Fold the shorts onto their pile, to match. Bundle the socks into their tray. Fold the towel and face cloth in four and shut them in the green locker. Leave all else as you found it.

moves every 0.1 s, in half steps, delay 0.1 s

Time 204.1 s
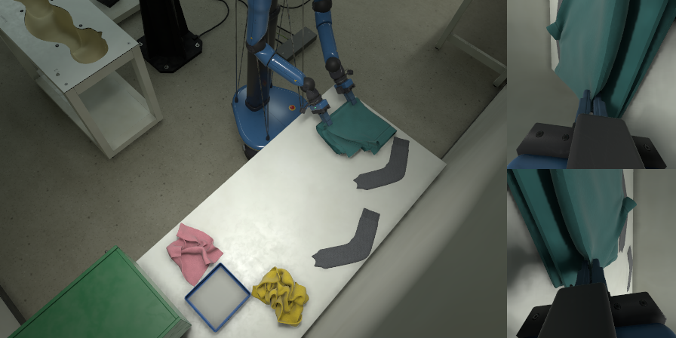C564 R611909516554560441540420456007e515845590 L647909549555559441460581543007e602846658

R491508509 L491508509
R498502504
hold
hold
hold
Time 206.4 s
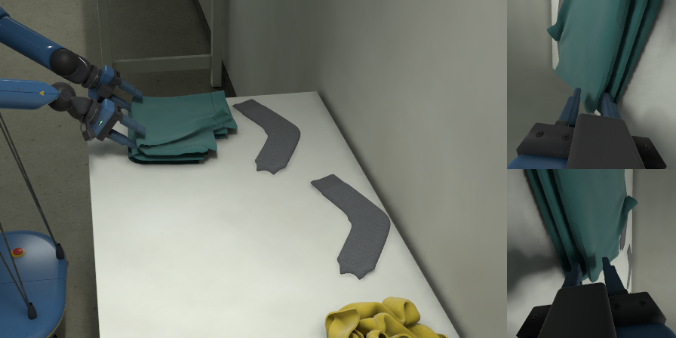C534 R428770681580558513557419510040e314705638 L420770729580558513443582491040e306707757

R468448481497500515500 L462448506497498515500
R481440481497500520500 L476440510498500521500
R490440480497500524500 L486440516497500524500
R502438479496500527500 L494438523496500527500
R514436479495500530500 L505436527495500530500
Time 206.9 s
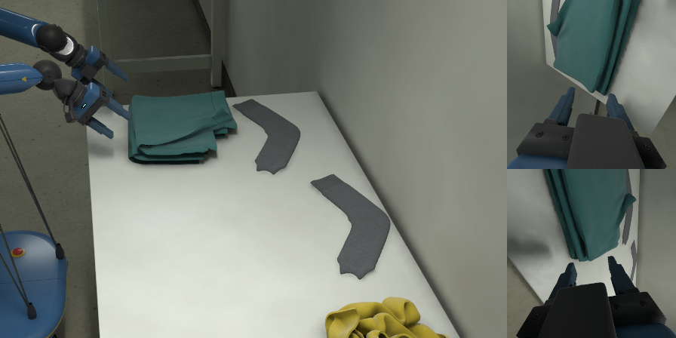C534 R421756676569571511570430512060e308704638 L412756732569571512430570489060e300706760

R529436478495500534500 L520436530494500532500
R546438476493500535500 L534438536493500535500
R562446477493500535500 L551444542495500534500
R575452480495500534500 L565450543497500533500
R582458480495502530500 L574460543496500531500
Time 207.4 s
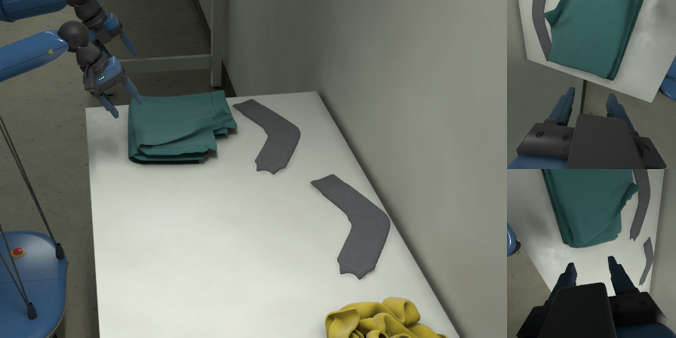C534 R432739670544590507588456515060e335707648 L420739742544589507412545486060e322707752

R586466483494502528500 L576468542496498527500
R585474486495500525500 L573474541497498524500
R575478488497500520500 L568478537498500521500
R544486493497500513500 L543486523499500512500
R513494498 L513494507499500503500
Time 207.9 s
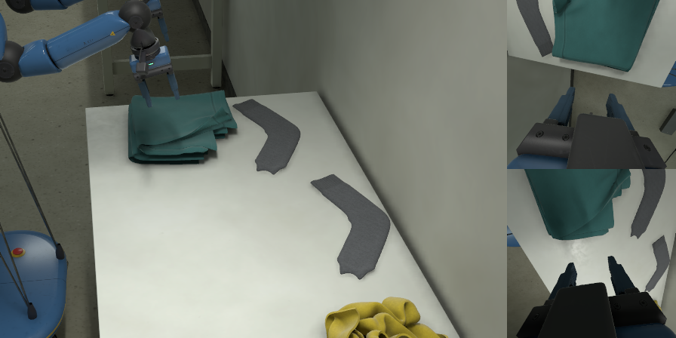C534 R454732666521598503596479517060e366700653 L440732753522598504404522485060e351699752

hold
hold
R497498499
L500500500
B501494500
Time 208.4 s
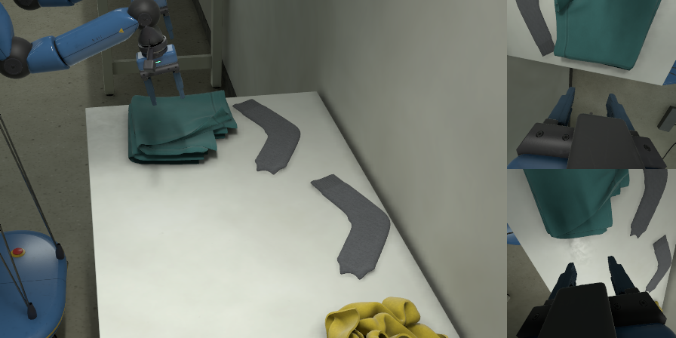C534 R454731666521598503596478516060e366699653 L439731753522597503404522485060e351699752

B502485501
B503475503
R500502491502500499500 B504466504
B505457504
B505450504
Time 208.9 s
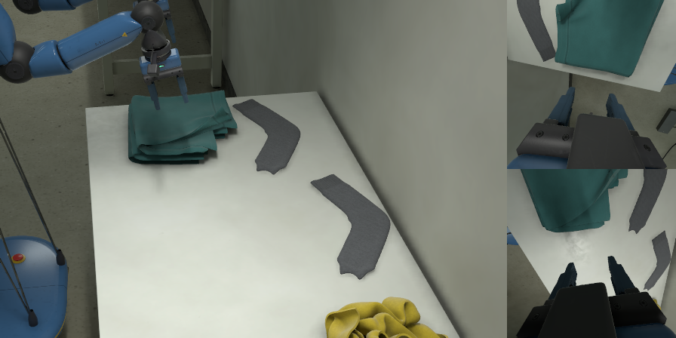C534 R458732656522598503596478517060e371700639 L443732743522598503404522484060e354699738

B506445505
B507442506
B507441506
B507441506
R500498500 B507443505
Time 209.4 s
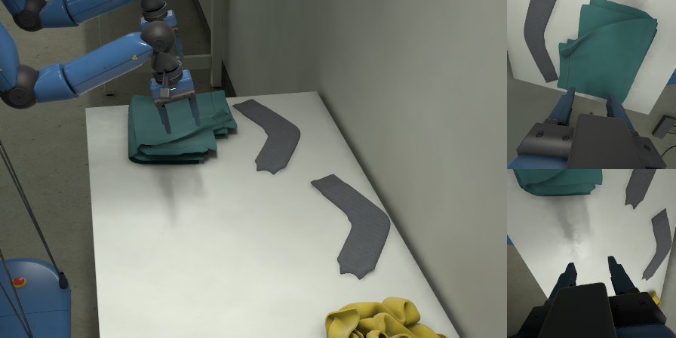C534 R468732628522598504596478519060e381700609 L451732714522598504404522482060e363699708

B506447505
B505453504
B504461504
B503469503
B502478502
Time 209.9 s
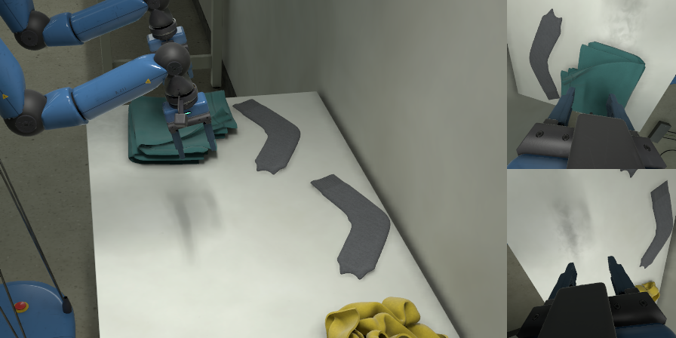C534 R477732604521598505595478521060e390700587 L459732689522598505405522480060e369699686

B502488501
B502497500
B505499500
B511497501
B517495501
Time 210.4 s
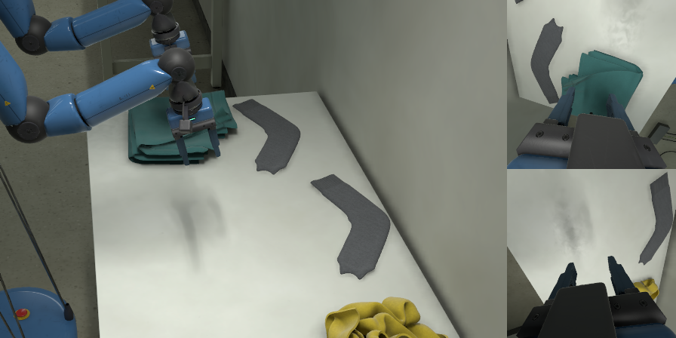C534 R479731602522597505595478521060e393700584 L460731688522597505405522480060e373699683

B522494500
B526492500
B529491501
B531491501
B531492501
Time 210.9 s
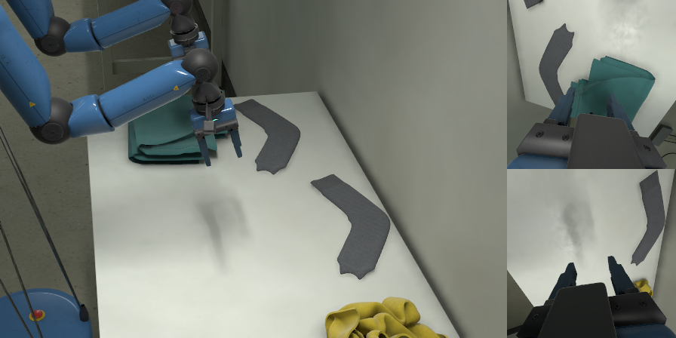C534 R496732601521598505595478521060e409700583 L477732687522598505405522479060e388699682

B530492501
B529492500
B526492500
B522493501
B518495501
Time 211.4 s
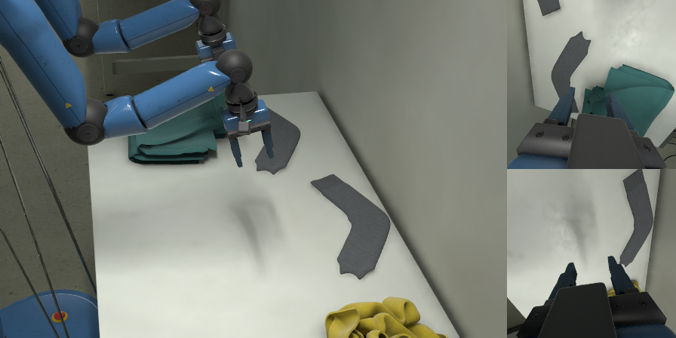C534 R512732601521598505595478522060e424700582 L493732686521598505405522479060e403699681

B513496500
B506498500
hold
hold
hold
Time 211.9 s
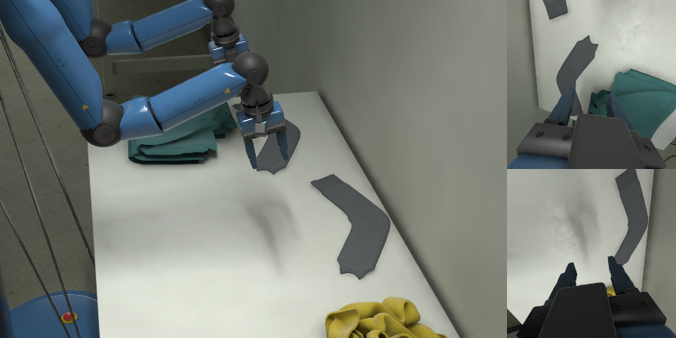C534 R515732601521598505595478522060e428700582 L496732686521598505405522479060e407699681

hold
hold
hold
hold
hold
